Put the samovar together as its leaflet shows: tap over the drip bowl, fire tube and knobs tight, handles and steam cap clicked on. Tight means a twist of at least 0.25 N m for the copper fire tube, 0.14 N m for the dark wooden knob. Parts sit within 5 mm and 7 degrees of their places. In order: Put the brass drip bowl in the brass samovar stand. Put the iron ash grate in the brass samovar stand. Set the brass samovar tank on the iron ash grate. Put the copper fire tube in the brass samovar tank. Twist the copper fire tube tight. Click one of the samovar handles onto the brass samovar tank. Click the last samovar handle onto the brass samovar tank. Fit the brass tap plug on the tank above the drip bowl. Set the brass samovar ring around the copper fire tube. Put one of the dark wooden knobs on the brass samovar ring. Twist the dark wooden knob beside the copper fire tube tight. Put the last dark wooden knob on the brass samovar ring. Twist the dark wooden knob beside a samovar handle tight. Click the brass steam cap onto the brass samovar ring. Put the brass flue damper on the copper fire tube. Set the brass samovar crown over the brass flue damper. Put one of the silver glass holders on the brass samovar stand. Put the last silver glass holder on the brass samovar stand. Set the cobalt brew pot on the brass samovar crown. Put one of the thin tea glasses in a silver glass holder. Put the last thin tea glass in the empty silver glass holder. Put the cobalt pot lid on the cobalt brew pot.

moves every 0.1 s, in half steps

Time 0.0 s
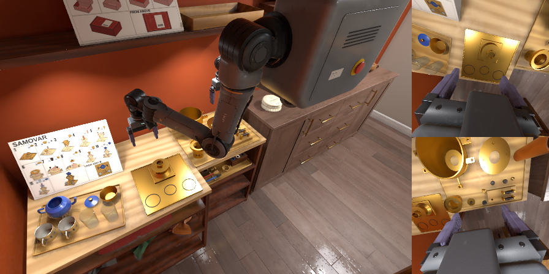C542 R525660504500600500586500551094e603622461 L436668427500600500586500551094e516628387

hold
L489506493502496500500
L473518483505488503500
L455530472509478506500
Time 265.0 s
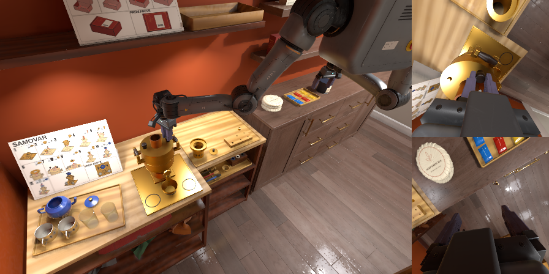C542 R683659548496599515598500522094e713620456 L459677442499600498573499432023e541610428

hold
hold
L502500500500500500500
hold
hold
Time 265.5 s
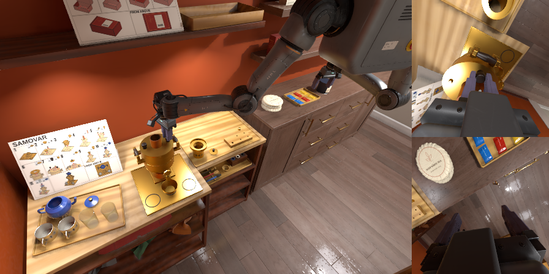C542 R684659548496599515598500522094e713620456 L459677442498600499570500429023e541610427

hold
hold
L502500500500500500510
L502500500500500500507
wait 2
L500500500
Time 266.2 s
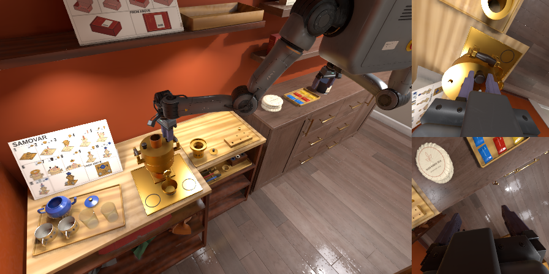C542 R684659548496599515598500522094e713620456 L459677443498600498570500428030e541610427

hold
L500500500500490498500
L500500500500474498500
L500500500500450498500
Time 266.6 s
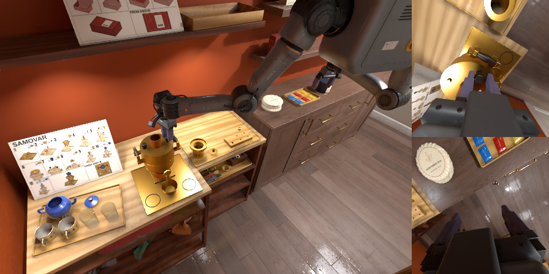C542 R684659548496599515598500522094e713620456 L459677442500600499576500435030e541611428

L502500500500420500500
L502502500500400500500
L500500500500394500500
L500498500498394500500
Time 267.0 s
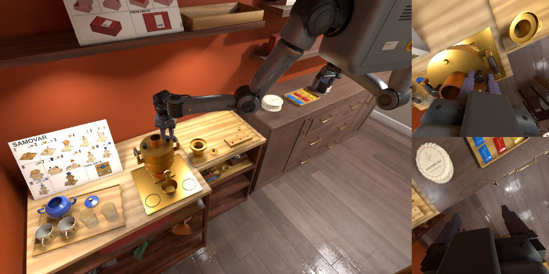C542 R684659548496599515598500522094e713620456 L459677442501600499600499500030e545613432

L500500500498394500500
L502502500500394500500
L500500500500394502500
L500500500498394501500
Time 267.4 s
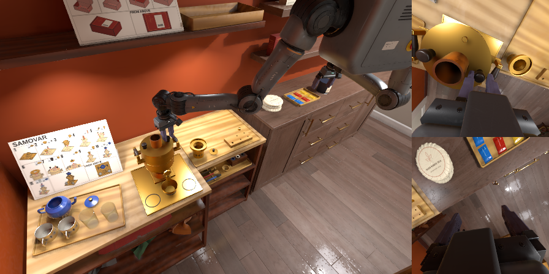C542 R684659548496599515598500522094e713620456 L459677442501600500568499573030e548614434

L500500502500394500500
L500498502500394500500
L500498500500396500500
L500500500500396500500
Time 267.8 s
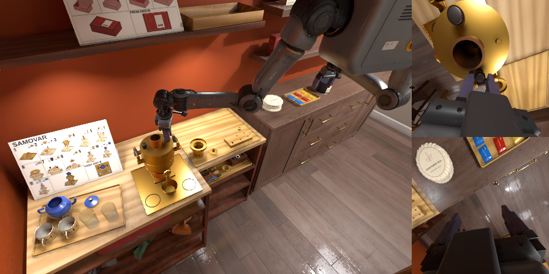C542 R684659548496599515598500522094e713620456 L459677443501600501493499600030e549614436

L500500500500394500500
L498500500498394500500
L498500500498394500500
L498500500500394500500
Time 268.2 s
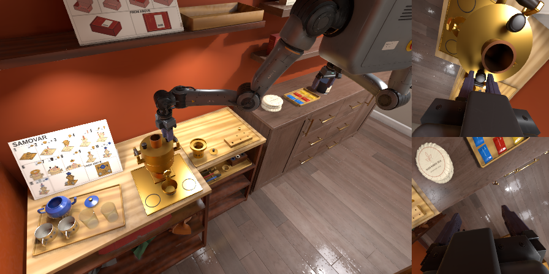C542 R684659548496599515598500522094e713620456 L459677443500600501422499563030e547613439

L500500500500394500500
L500500500500394500500
L500500500500394500500
L500498500500416500500
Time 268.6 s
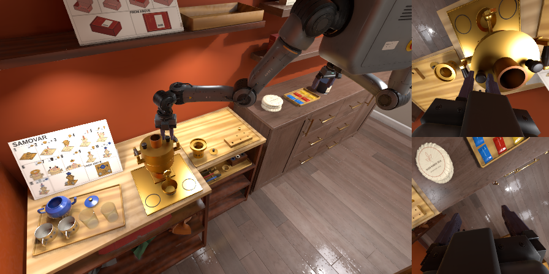C542 R684659548496599515598500522094e713620456 L459677443499600502401499486030e543611444

L500498500498458500500
hold
hold
hold
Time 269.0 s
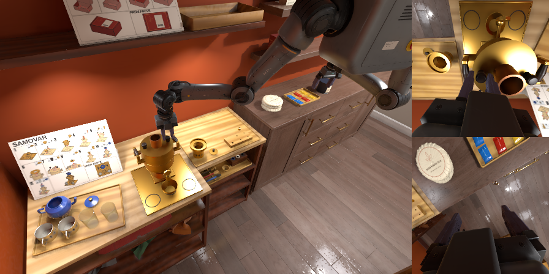C542 R684659548496599515598500522094e713620456 L459677443499600501406499467030e542610445

L500500500500502500484
hold
hold
hold
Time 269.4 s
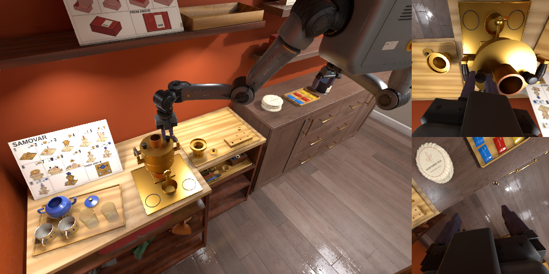C542 R683659548496599515598500522094e713620456 L459676442498600501405499468023e542610445

hold
hold
L504502501500506498500
L503502503500518498500
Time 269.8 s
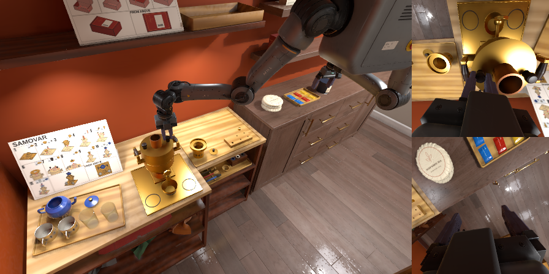C542 R683659548496599515598500522094e713620456 L459676442499600501404499471022e542610445

L503502503500542498500
L503502503500578498500
L504502501500600500500
L504502501502606500500
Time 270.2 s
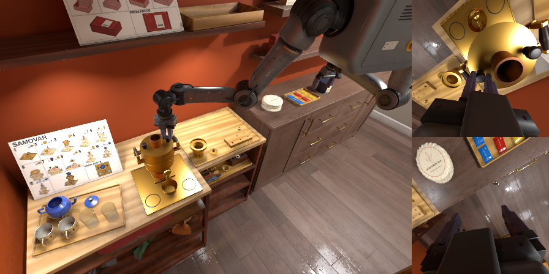C542 R683659548496599515598500522094e713620456 L459676443499600501405499531022e545612441

L504502501500608498500
L504502501500608498500
L504502501500602498500
L504502501500590500500
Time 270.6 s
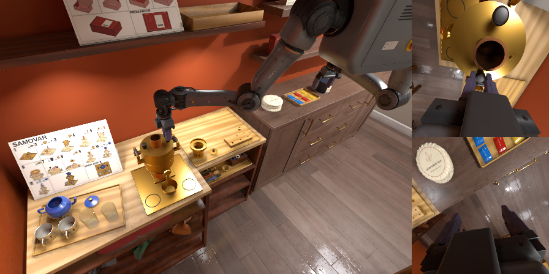C542 R684659548496599515598500522094e713620456 L459676443501600501447499585022e548614438

L504502501500568500500
L502504500500534500500
L502504500
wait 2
L500500500500500500500
hold
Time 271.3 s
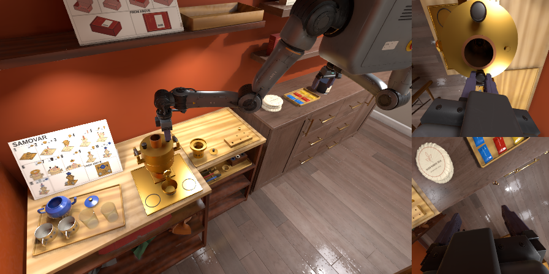C542 R684659548496599515598500522094e713620456 L459676443500600501474499597022e549614437

hold
hold
L500500500500500500510
L500500500500500500508
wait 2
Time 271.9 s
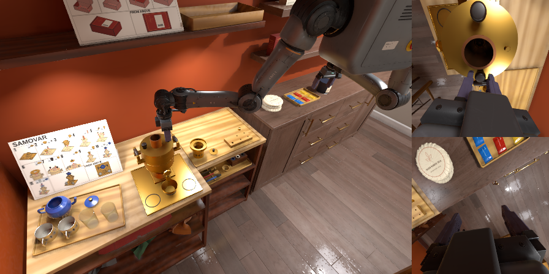C542 R684659548496599515598500522094e713620456 L459676443500600501474499597032e549614437

L500502500500496500500
L502504500500484498500
L502506500500472498500
L500504500500466500500
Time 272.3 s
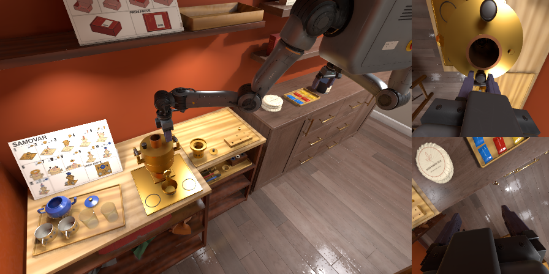C542 R684659548496599515598500522094e713620456 L459677443501600501460499592030e548614437

L498504501500464500500
L498504501500462500500
L500504500500462500500
L502506500500464500500
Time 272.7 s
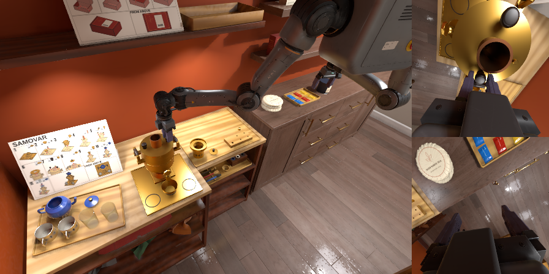C542 R684659548496599515598500522094e713620456 L459678443501600502436499577030e547614439

L500504500500468500500
L500502500500482500500
hold
hold
hold
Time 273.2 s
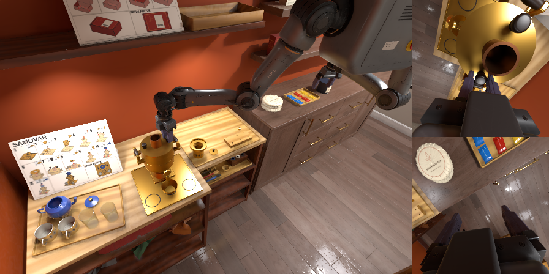C542 R684659548496599515598500522094e713620456 L459679443501600502427499569030e547613440

L498500500500500500483
hold
hold
hold
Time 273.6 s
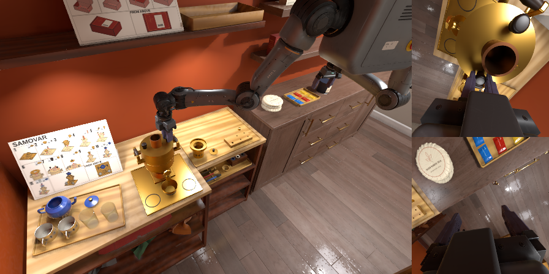C542 R684659548496599515598500522094e713620456 L459679443501600502427499569023e547613440

hold
hold
L502500500500506500500
L502500500500520500500
L502500500500534500500
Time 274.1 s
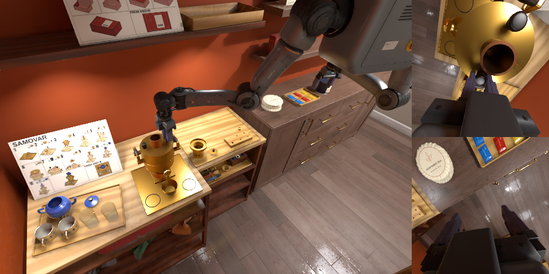C542 R684659548496599515598500522094e713620456 L459679443501600502434499576024e547613439

L500500502500546500500
L500500502500552500500
L500500500500556500500
L498500501500550500500
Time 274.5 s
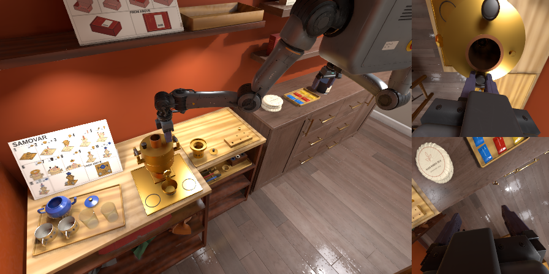C542 R684659548496599515598500522094e713620456 L460679442501600501468500595024e548614438

L498500501500528500500
hold
hold
L500500502501500502510
